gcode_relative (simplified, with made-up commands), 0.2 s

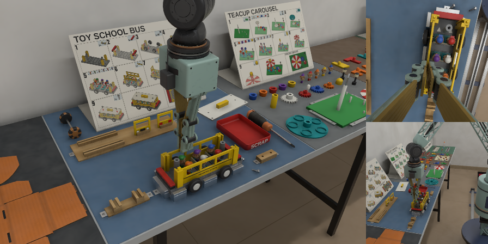R 509 -585 94, 0 -2 -100, -2 100 -2, 3. Base. Camera 860 -19 579, -44 -72 -54, -86 51 2

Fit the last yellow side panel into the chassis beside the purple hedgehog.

G91 G1 X-0.1 Y0.0 Z-0.4 A0.0 B0.0 C0.0 S17.5
